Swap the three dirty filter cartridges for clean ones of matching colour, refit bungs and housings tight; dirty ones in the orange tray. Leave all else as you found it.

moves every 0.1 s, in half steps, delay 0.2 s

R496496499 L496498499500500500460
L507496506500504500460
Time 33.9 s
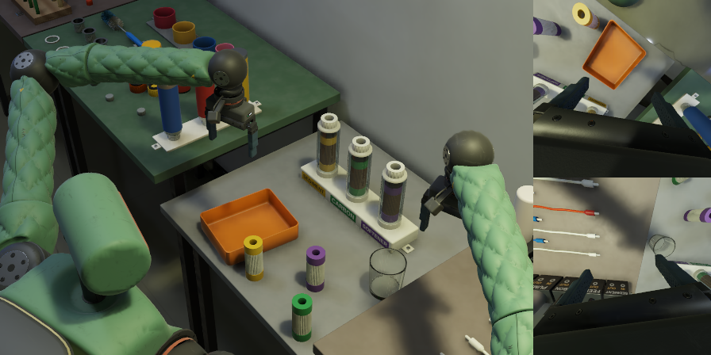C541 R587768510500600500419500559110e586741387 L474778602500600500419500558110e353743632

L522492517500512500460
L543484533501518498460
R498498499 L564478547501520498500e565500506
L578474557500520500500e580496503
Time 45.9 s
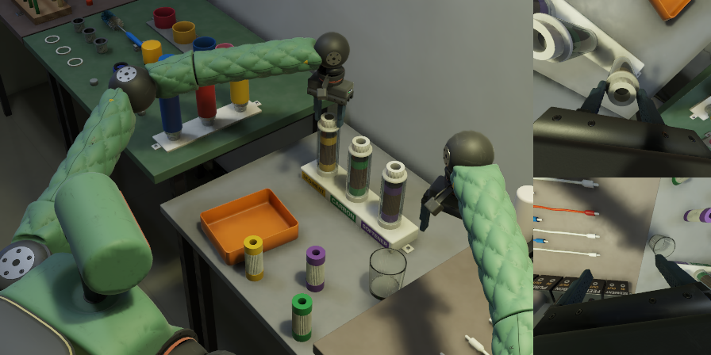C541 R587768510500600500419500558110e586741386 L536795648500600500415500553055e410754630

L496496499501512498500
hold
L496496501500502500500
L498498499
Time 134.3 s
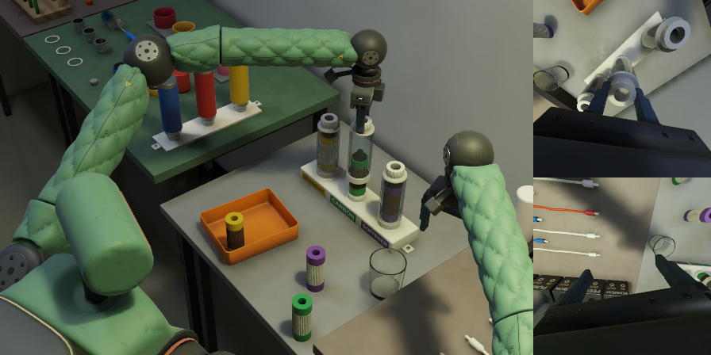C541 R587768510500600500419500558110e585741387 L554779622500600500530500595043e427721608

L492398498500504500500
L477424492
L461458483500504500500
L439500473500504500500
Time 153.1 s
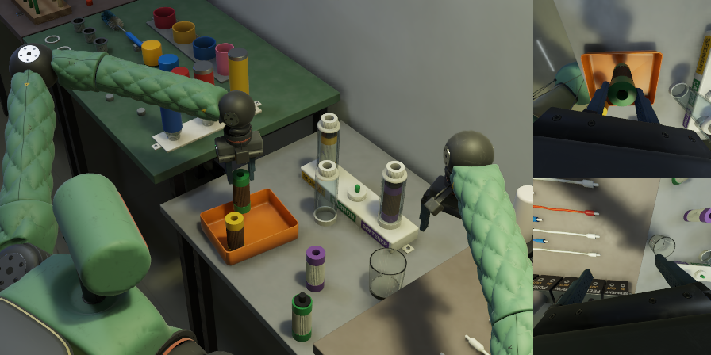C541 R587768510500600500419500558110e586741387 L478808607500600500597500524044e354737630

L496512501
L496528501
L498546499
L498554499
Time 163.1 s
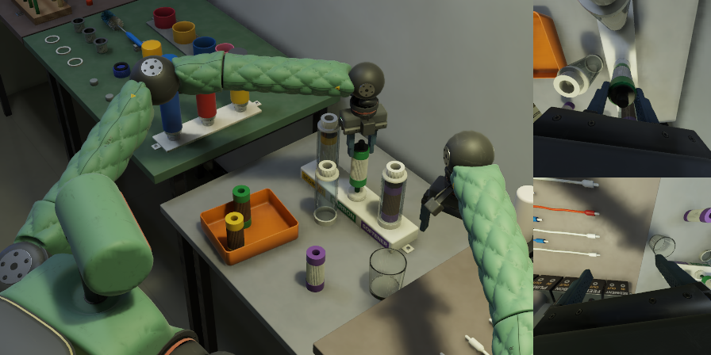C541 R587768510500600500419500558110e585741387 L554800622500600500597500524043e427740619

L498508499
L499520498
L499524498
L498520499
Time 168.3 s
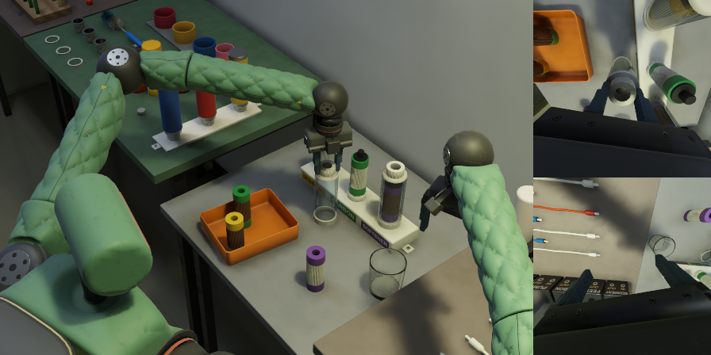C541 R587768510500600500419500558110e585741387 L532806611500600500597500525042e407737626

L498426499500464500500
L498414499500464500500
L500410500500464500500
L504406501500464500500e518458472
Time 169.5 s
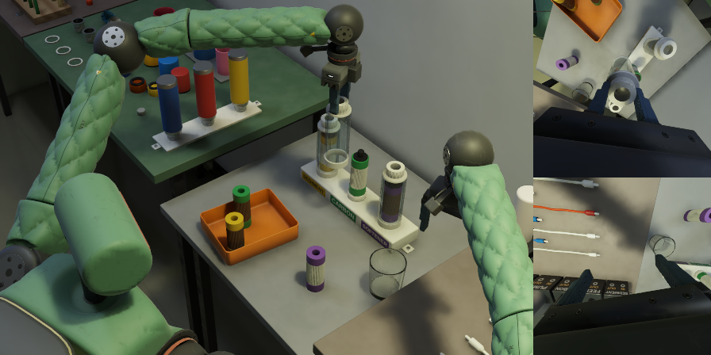C541 R587768510500600500419500558110e586741387 L540757615500600499549501587042e411713611

L557488528502474501500
L542500520501484498500
L522508512501494498500
L504506507
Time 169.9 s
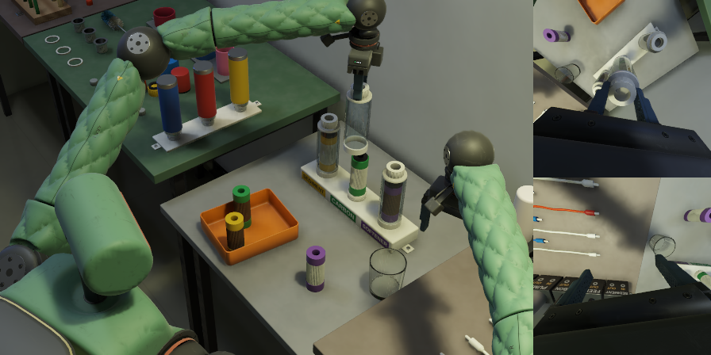C541 R587768510500600500419500558110e586741387 L552753621500600500529500596042e425713604

hold
hold
hold
hold
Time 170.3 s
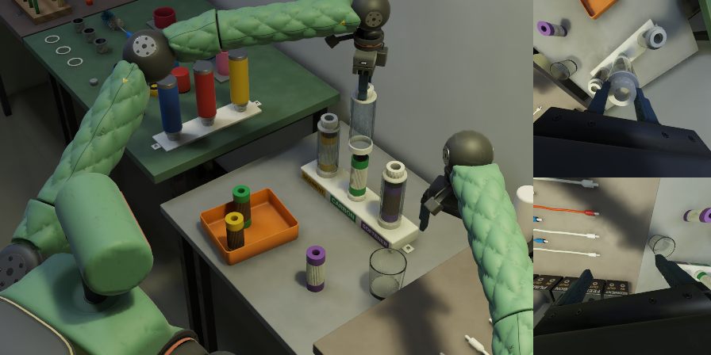C541 R587768510500600500419500558110e585741387 L554754622500600500528500596042e428715603

hold
L498514501
L498530501
L496544499
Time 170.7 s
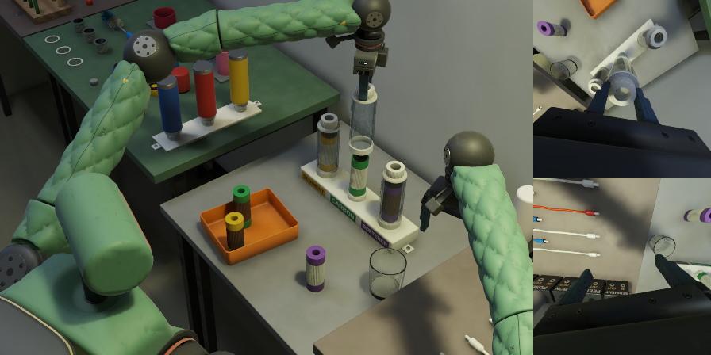C541 R587768510500600500419500558110e585741387 L554755622500600500528500596042e428715603

L496550499
L496566499
L496582499
L496590499
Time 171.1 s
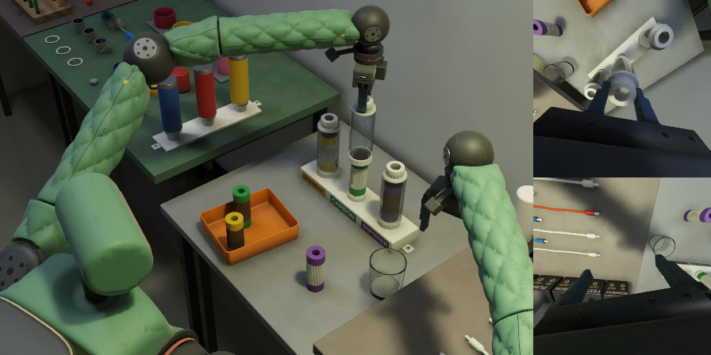C541 R587768510500600500419500558110e585741387 L554763622500600500528500596042e428718606

L496592499
L498576499e520538510
L498556499
L496536499
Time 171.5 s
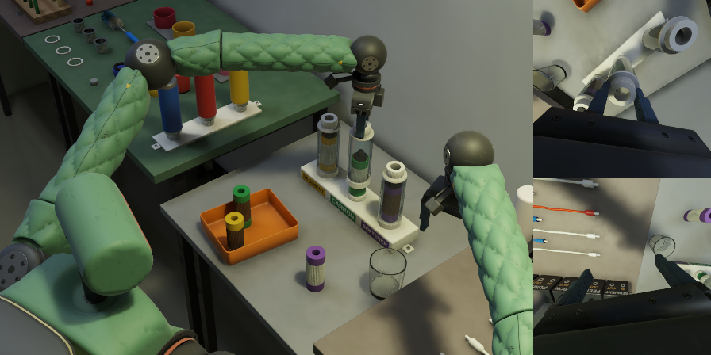C541 R587768510500600500419500558110e585741387 L554785622500600500528500596042e427724611

L494522498
L496516501
L498512499
L498506499
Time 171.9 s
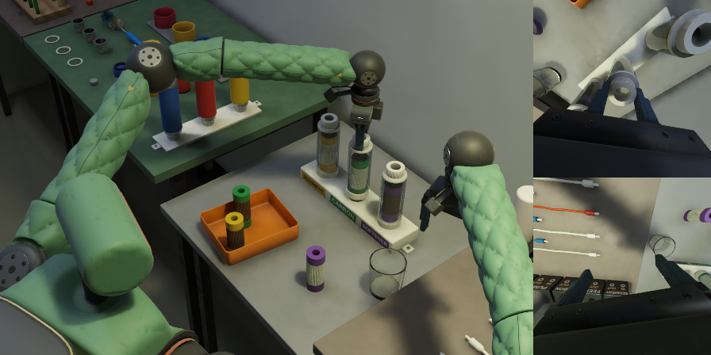C541 R587768510500600500419500558110e585741387 L554793622500600500528500596042e427727612

hold
hold
L496504499500546500500
L496504499500592500500
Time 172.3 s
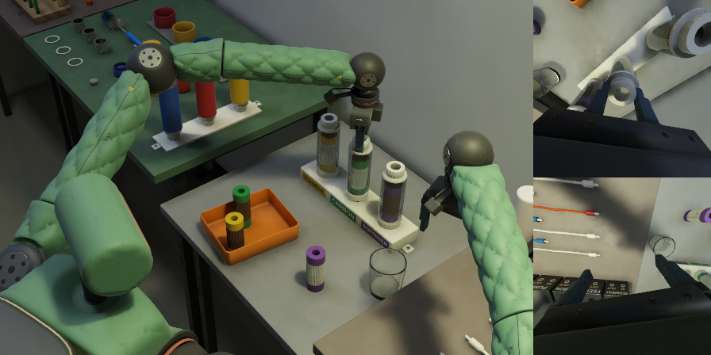C541 R587768510500600500419500558110e585741387 L554794622500600500528500596042e427728613

L496504499500614500500
L496502499500614500500
L498502499500612500500
L498502499500616500500
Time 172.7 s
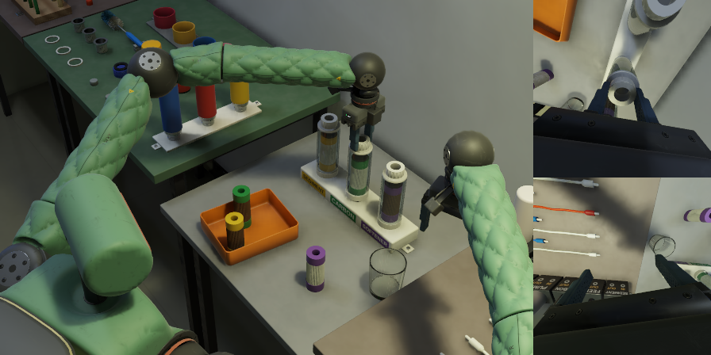C541 R587768510500600500419500558110e585741387 L554794622500600500579500561042e427733615

L498502499498616499500e516538509
L498502499498616499500
L498502499498612499500
L498500499498612499500
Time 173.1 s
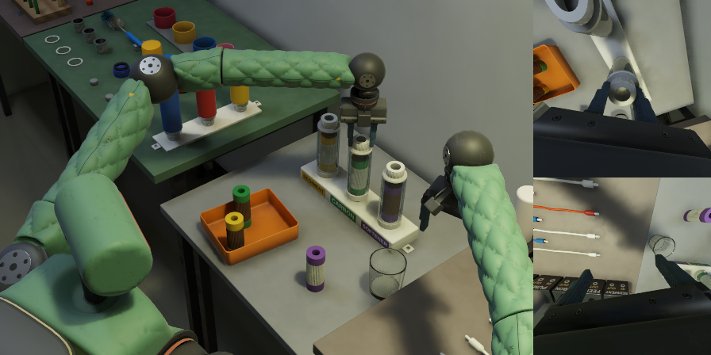C541 R587768510500600500419500558110e585741387 L554794622500600500598500482042e427739618

L498500499500614500500
L498500499500614500500
L498500499500612500500e520530501
L498500499500614500500
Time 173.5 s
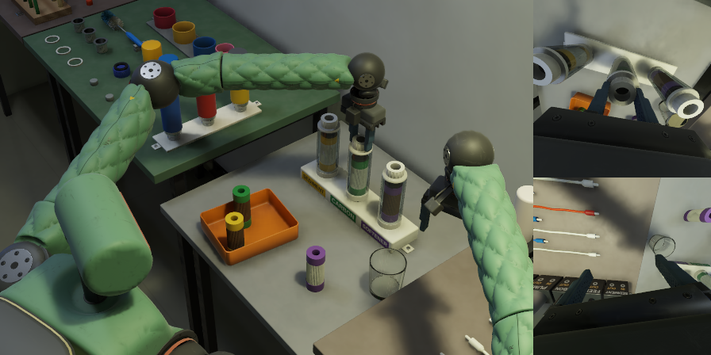C541 R587768510500600500419500558110e585741387 L554794622500600500554500416042e427744620

L498500499500616500500
L498500499500612500500
L499498498500616500500
L499498498500614500500e519522497
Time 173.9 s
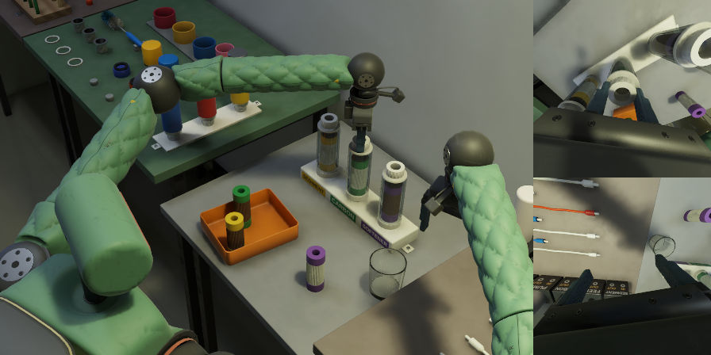C541 R587768510500600500419500558110e585741387 L554794622500600500485500401042e427749622

L499498498500614500500
L499498498500614500500
L499498498500616500500
L499498498500612500500
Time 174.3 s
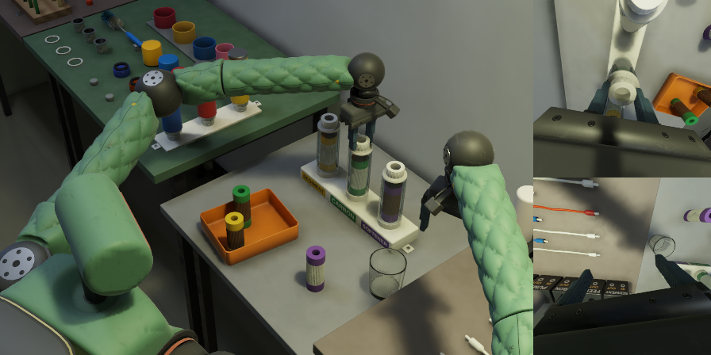C541 R587768510500600500419500558110e585741387 L554794622500600500411500454042e427752623

L497496497500614500500
L497496497500616500500
L497496497500616500500e516518496
L497496497500616500500
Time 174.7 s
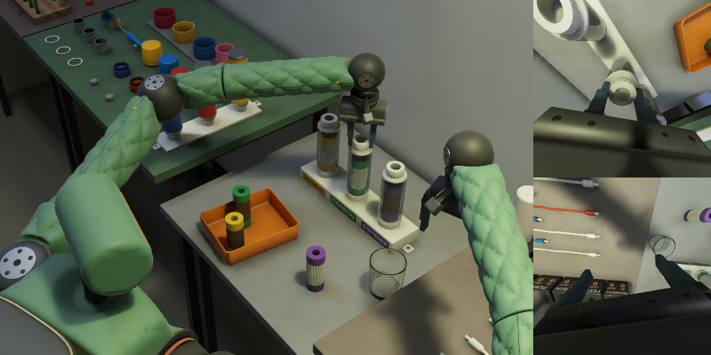C541 R587768510500600500419500558110e585741387 L554794622500600500406500533042e428756624

L497496497500614500500
L497496497500606500500
L497496497500566500500
L496494499500526500500
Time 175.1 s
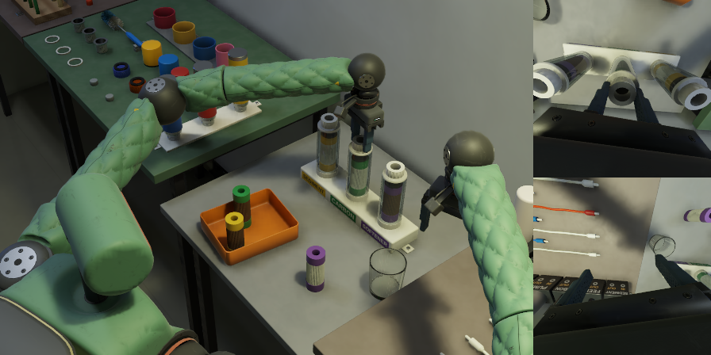C541 R587768510500600500419500558110e585741387 L554794622500600500461500592042e428759624

hold
hold
L496496499500500500512
hold
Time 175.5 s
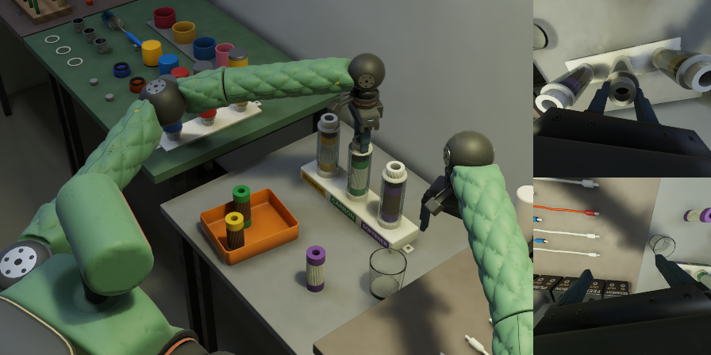C541 R587768510500600500419500558110e585741387 L554794622500600500480500598042e429760624

hold
hold
L496496499500492500500
L498498499500452500500
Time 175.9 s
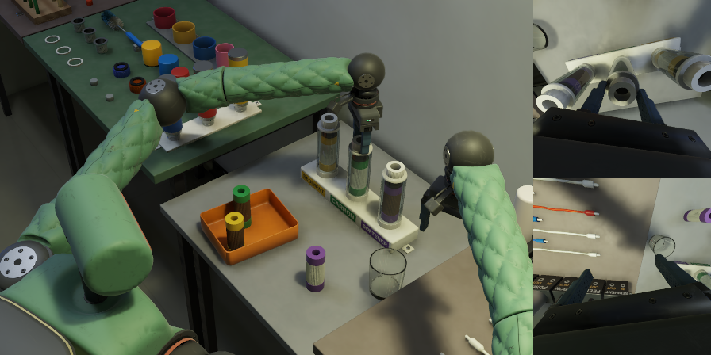C541 R587768510500600500419500558110e585741387 L554794622500600500481500598054e429760624

L498498499500412500500
L496496499500390500500e513490491
L496496499500388500500
L496496499501386498500
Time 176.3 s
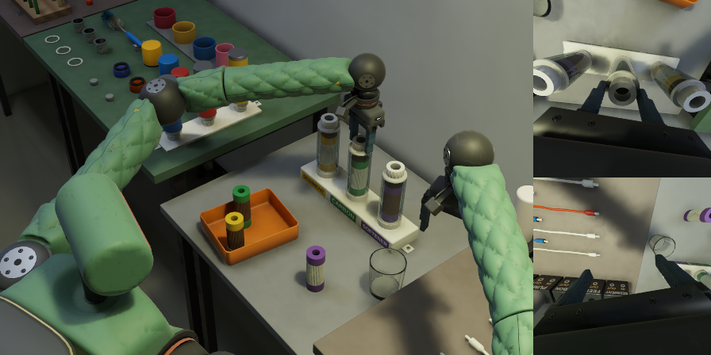C541 R587768510500600500419500558110e585741387 L554794622500600500441500581054e429759624

L496498499501386498500
L496496499500388500500
L498496499498386499500e515490490
L498496499500388500500
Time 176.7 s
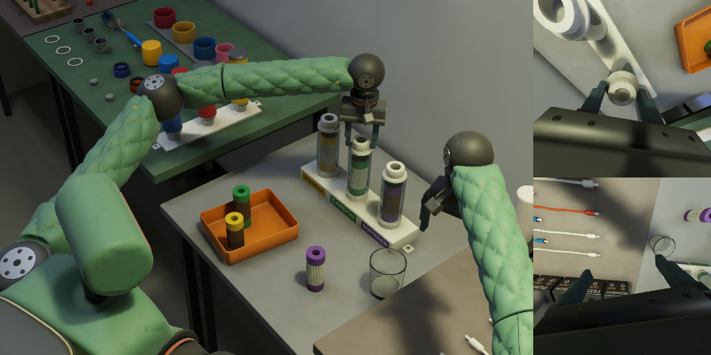C541 R587768510500600500419500558110e585741387 L554794622500600500401500510054e428756624

L496496499500386500500
L496496499501386498500
L496496501501388498500
L496496499500386500500
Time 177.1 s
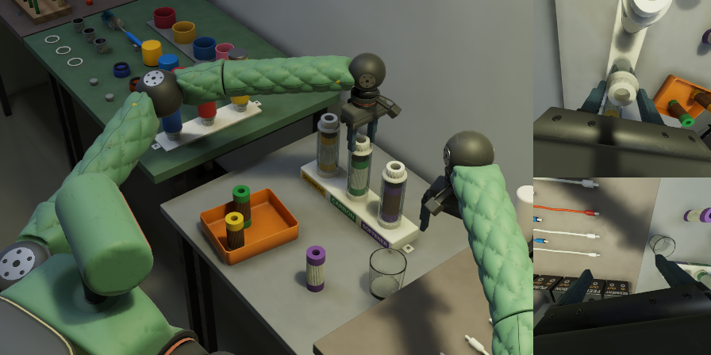C541 R587768510500600500419500558110e585741387 L554794622500600500426500433054e428752623

L497498497500386500500e516488488
L498498499500386500500
L498496499500386500500
L496496499500384500500
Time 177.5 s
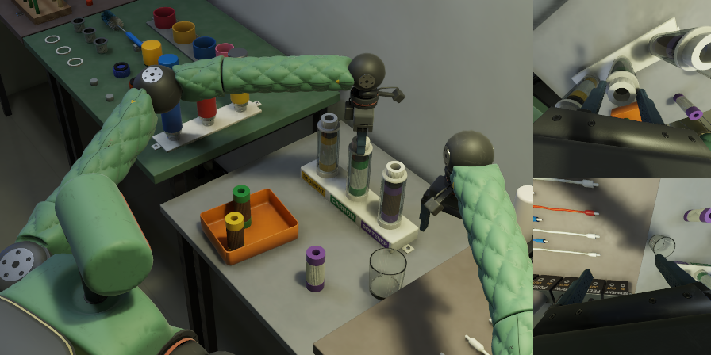C541 R587768510500600500419500558110e585741387 L554794622500600500490500401054e427749622

L496496499500386500500e514484487
L496496499501386498500
L496496499500384500500
L496498499500384500500
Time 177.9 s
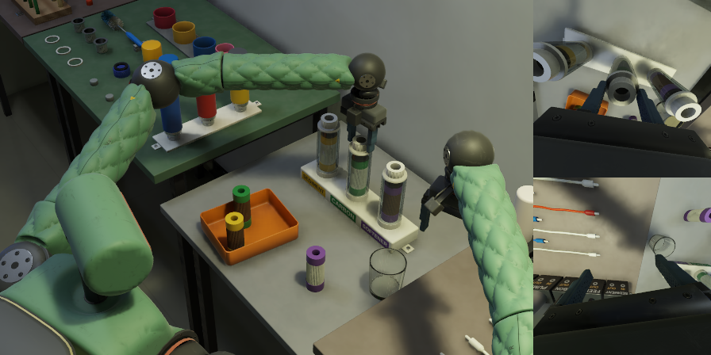C541 R587768510500600500419500558110e585741387 L554794622500600500574500432054e427744620

L498496499500386500500
L498496499500388500500
L496498501500386500500e518478480
L496496501500386500500
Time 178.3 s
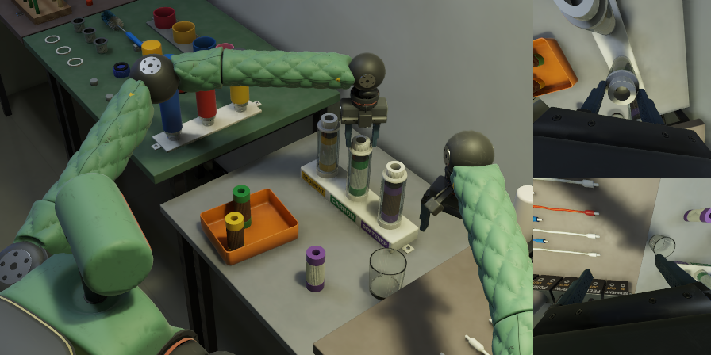C541 R587768510500600500419500558110e585741387 L554794622500600500600500510054e427739618

L496494499500394500500
L496496499500428500500
L498498499500464500476
L498498499500488500500
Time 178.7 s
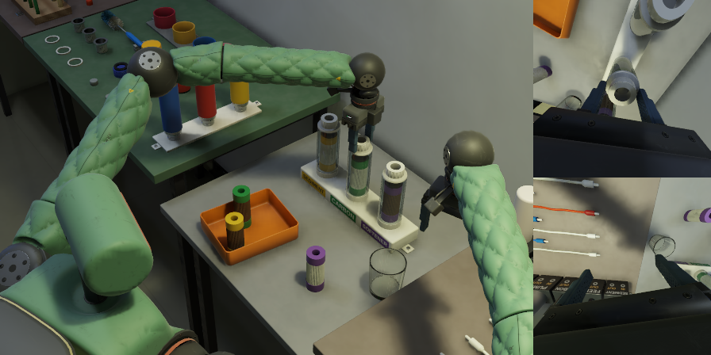C541 R587768510500600500419500558110e585741387 L554794622500600500563500577054e427732615

hold
L496496499500498500500
hold
hold
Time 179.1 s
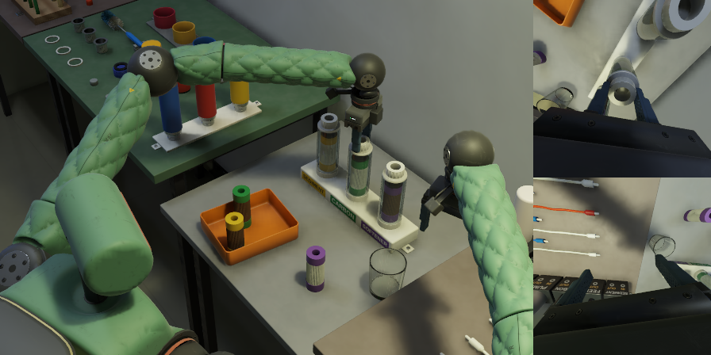C541 R587768510500600500419500558110e585741387 L554794622500600500556500583042e427731614

hold
hold
hold
hold
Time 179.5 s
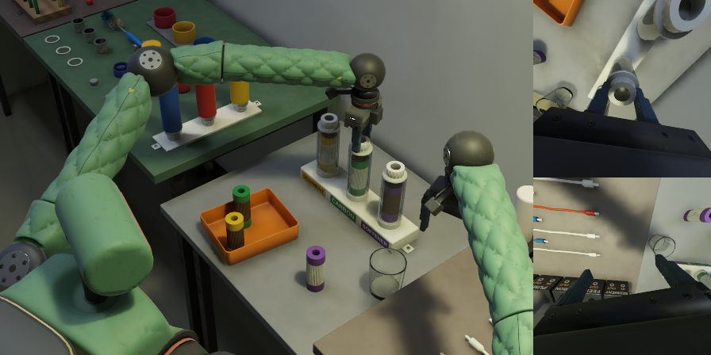C541 R587768510500600500419500558110e585741387 L554794622500600500555500583042e427731614

hold
L497494497
hold
hold
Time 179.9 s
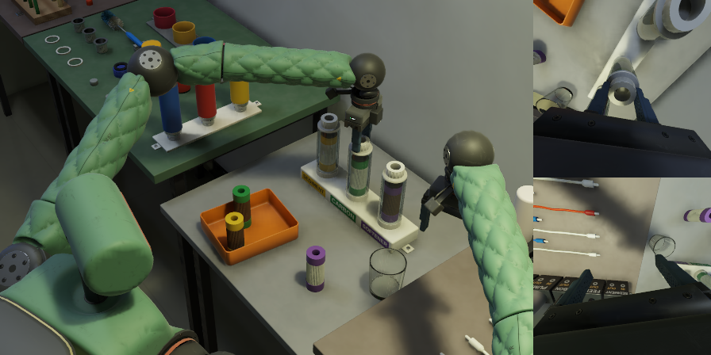C541 R587768510500600500419500558110e585741387 L554794622500600500555500583042e427731614

L496494499500544500500
L496496499500588500500
L496496499500606500500
L496496499501608498500
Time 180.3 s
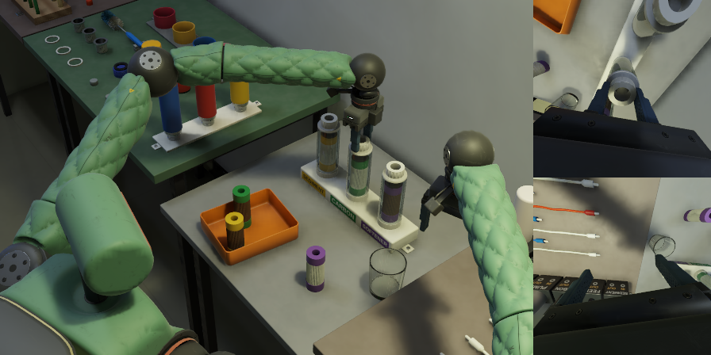C541 R587768510500600500419500558110e585741387 L554794622500600500571500570042e427732615

L496496499498606499500
L496496499498606499500
L497496497498608499500
L497496497498608499500e517532505
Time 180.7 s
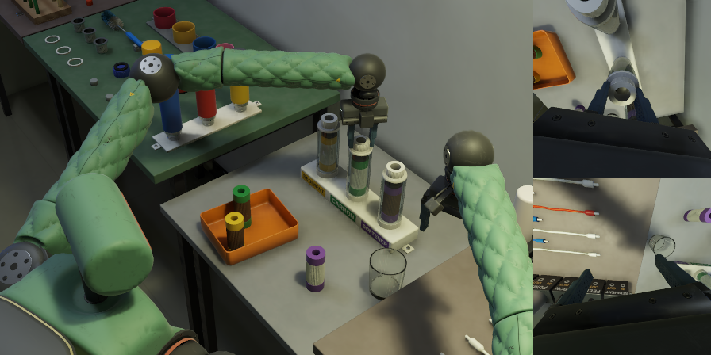C541 R587768510500600500419500558110e585741387 L554794622500600501600500499042e427738618

L497496497498608499500
L497496497498610499500
L497496497498606499500
L497496497498608501500
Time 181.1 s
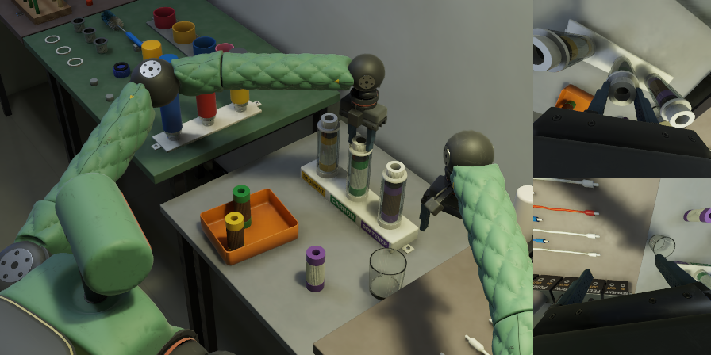C541 R587768510500600500419500558110e585741387 L554794622500600501570500428042e426743620

L497496497499606502500
L497496497500606500500
L497496497500608500500e521522498
L497496497499608502500
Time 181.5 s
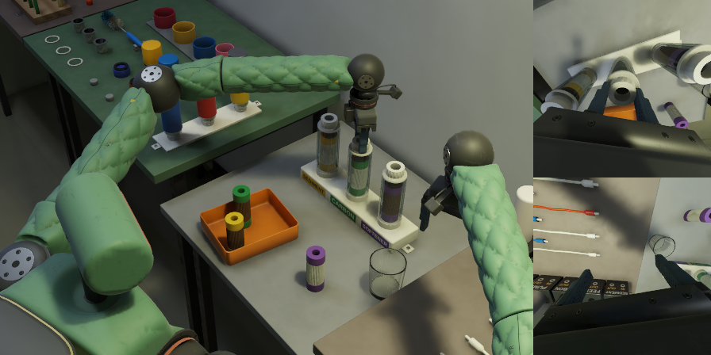C541 R587768510500600500419500558110e585741387 L554795622500600500498500400042e427748622

L497496497500608500500
L497496497500608500500
L497496497500608500500
L497496497500610500500
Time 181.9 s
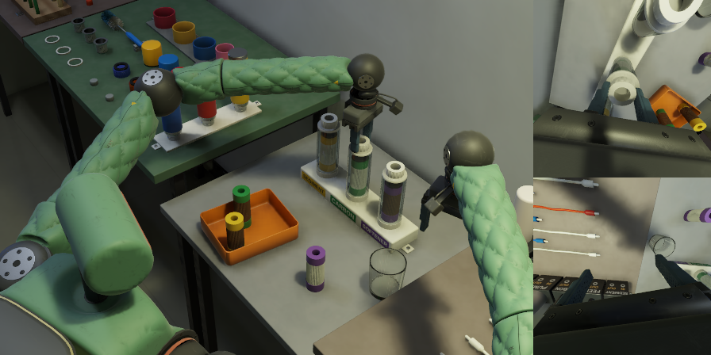C541 R587768510500600500419500558110e585741386 L554795622500600500428500430042e427752623

L497496495500608500500
L497496495500606500500e520516495
L497496495500606500500
L497496497500610500500
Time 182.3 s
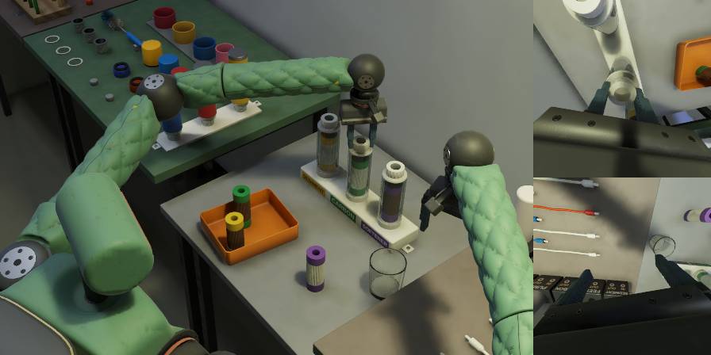C541 R587768510500600500419500558110e585741386 L554795622500600500400500493042e428756624

L497496497500608500500
L497496497500608500500
L497496497500606500500
L497496497500600500500
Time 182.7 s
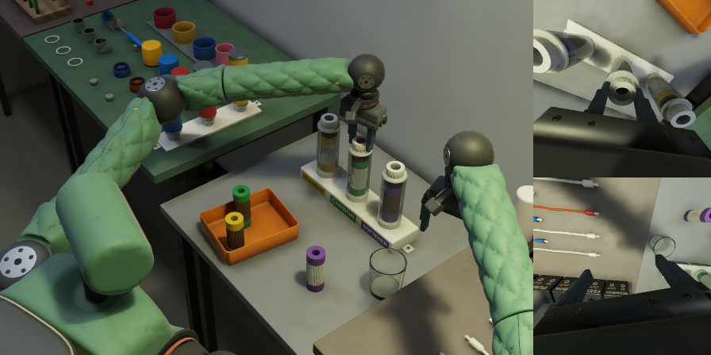C541 R587768510500600500419500558110e585741386 L554795622500600500431500572042e428758624

L495494496500564500500
L495494496500526500500
hold
hold
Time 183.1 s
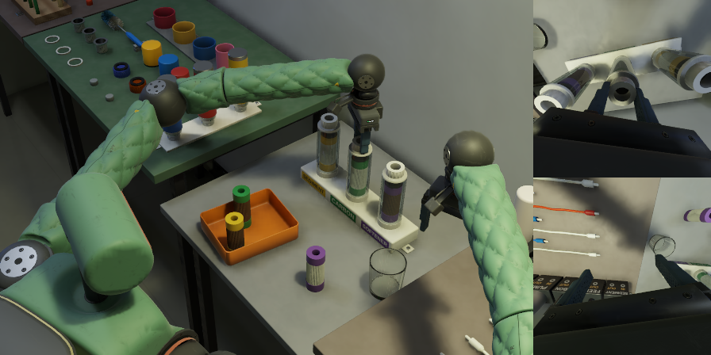C541 R587768510500600500419500558110e585741386 L554795622500600500482500598042e428760625

L496496499500500500500
hold
hold
hold
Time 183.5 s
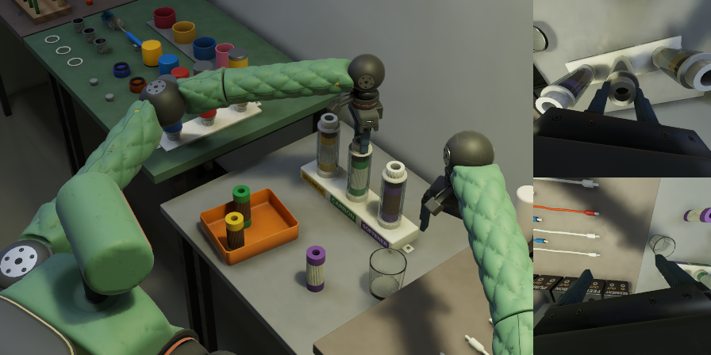C541 R587768510500600500419500558110e585741386 L554795622500600500483500599042e428760625

L496498499500500500500
hold
hold
hold
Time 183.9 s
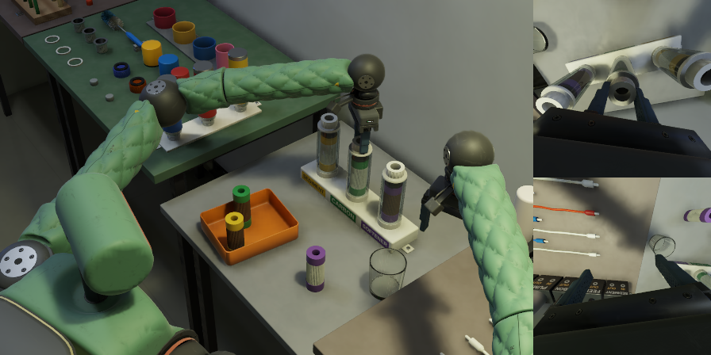C541 R587768510500600500419500558110e585741387 L554795622500600500483500599042e429761625

L496498499500498500512
hold
hold
hold
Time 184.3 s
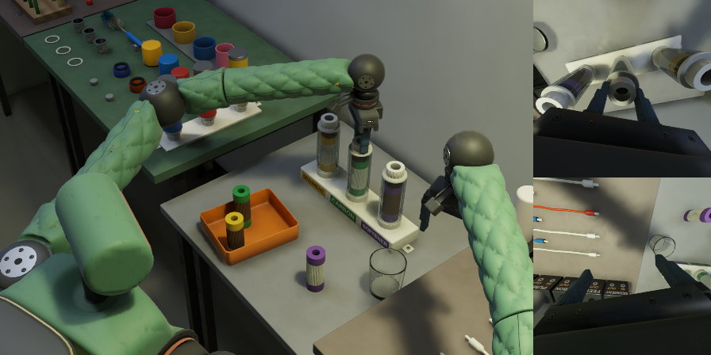C541 R587768510500600500419500558110e585741387 L554795622500600500483500599053e429761625

hold
L498496499500474500500e511478489
L497494497500434500500e510464486
L495490496500406500500
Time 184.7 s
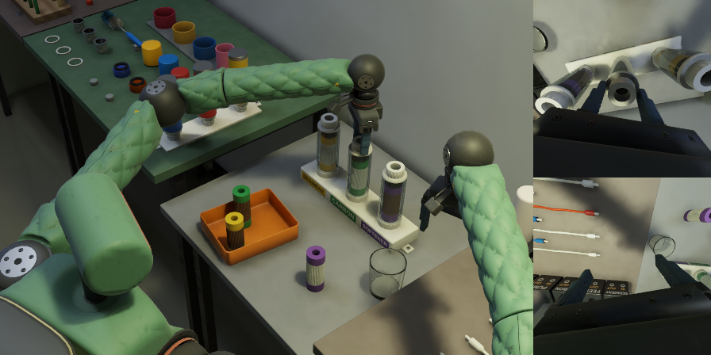C541 R587768510500600500419500558110e585741387 L554795622500600500481500598054e429761625

L495496496500396500500
L498498501500396500500
L498498499500394500500e515490490
L498496499500394500500
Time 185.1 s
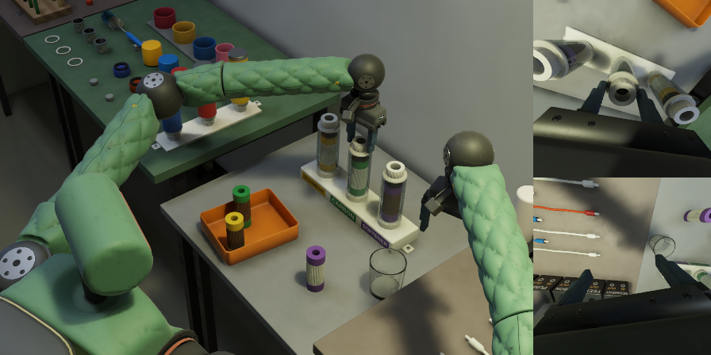C541 R587768510500600500419500558110e585741387 L554795622500600500424500565054e428754623

L496496499501394498500
L496496499501396498500
L496496499500394500500
L496498499500396500500e516488488
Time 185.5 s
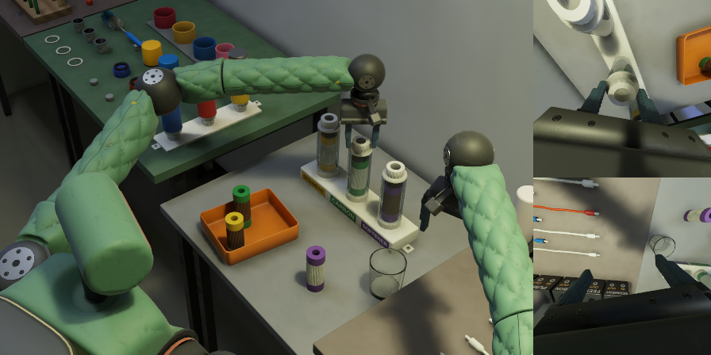C541 R587768510500600500419500558110e586741387 L554795622500600500400500493054e427751623

L496498499500394500500
L496496499500394500500
L498496499501396498500
L498496499501394498500e516486488
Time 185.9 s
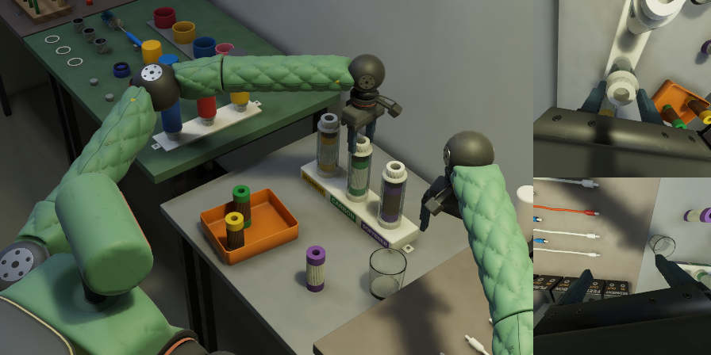C541 R587768510500600500419500558110e585741387 L554795622500600500433500426054e427747621

L496496499500394500500
L496496499500414500500
L496498499500452500500
L496496501500482500476
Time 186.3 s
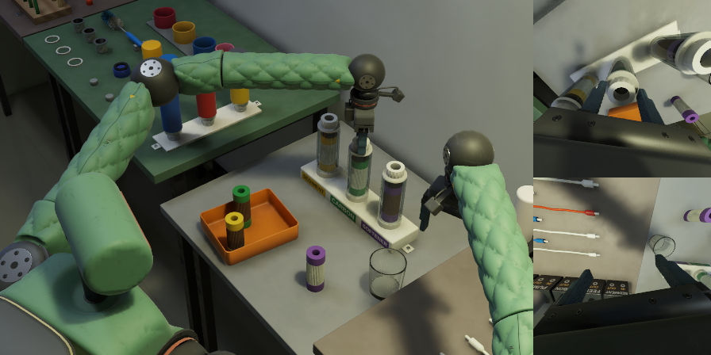C541 R587768510500600500419500558110e585741387 L554795622500600500503500400054e427742620

L496496499500494500500
hold
hold
hold
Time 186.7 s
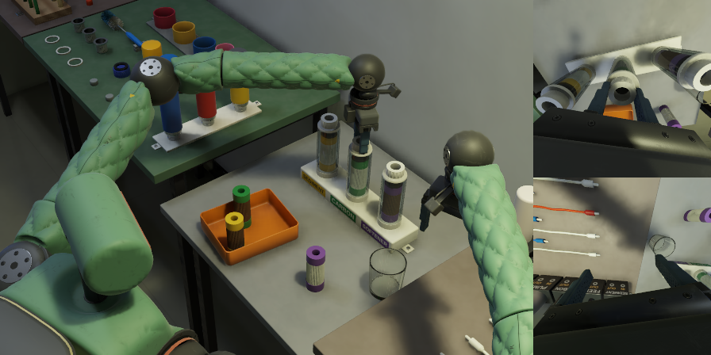C541 R587768510500600500419500558110e585741387 L554795622500600500518500402042e427741619

hold
hold
L499496498500546500500
L499496498500592500500
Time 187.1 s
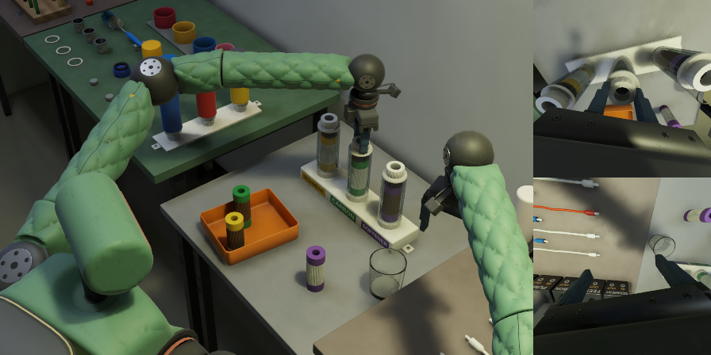C541 R587768510500600500419500558110e586741387 L554795622500600500518500402042e427741619

L497496497500612500500e518532503
L497496497500614500500
L497496497500614500500
L497496497498614499500
